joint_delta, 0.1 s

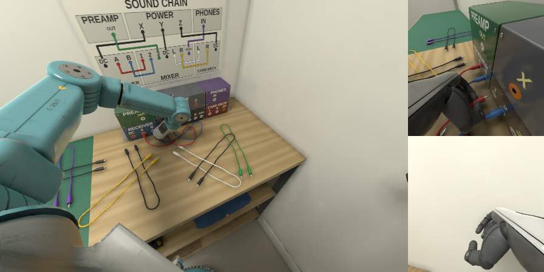R joints 22 10 13 140 16 -80 51, 524 -276 241, 67 47 -58, 71 -63 31, 11, tips 18 29 106, 18 65 107, 6 44 74. L joints 101 48 -123 88 73 -83 -152, 519 433 14, 50 26 -83, 80 -51 33, 0, tips 18 -35 106, 19 -56 108, 7 -45 63. Torso joints 274. Base. Head 28 45. Camera 153 38 512, 62 33 -71, 47 -88 0

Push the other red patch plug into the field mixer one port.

R500500500499500500500501t500500500i500500500m500500500 L502508509479525509442499t502487492i503514491m500500500 E499500
